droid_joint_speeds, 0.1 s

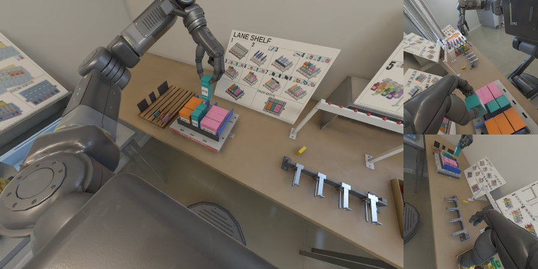R joints 94 107 -69 120 119 -76 -29, 295 -402 209, 0 1 -100, 71 70 1, 79, tips 15 0 124, 24 94 126, 6 94 125, -10 40 66, -21 39 60. L joints 91 47 -64 76 121 -102 -48, 465 236 228, -21 0 -98, 2 100 0, 26, tips 15 -27 124, 23 -68 125, 7 -68 125, -10 -42 56, -22 -42 51. Torso joints 269. Base. Head 29 52. Camera 85 36 498, 49 30 -82, 49 -87 -3

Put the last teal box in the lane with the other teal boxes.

[0.00, 0.00, 0.00, 0.00, 0.00, 0.00, 0.00, 0.17, 0.000, 0.000, 0.000, 0.000, 0.000, 0.000, 0.000, 0.000, 0.000, 0.000, 0.000, 0.000, 0.000, 0.000, 0.000, -0.12, -0.01, -0.04, -0.06, -0.03, -0.01, -0.06, 0.88, 0.000, 0.000, 0.000, 0.000, 0.000, 0.000, 0.000, 0.000, 0.000, 0.000, 0.000, 0.000, 0.000, 0.000, 0.000, 0.000, 0.000, 0.000, 0.00, 0.00, 0.00]
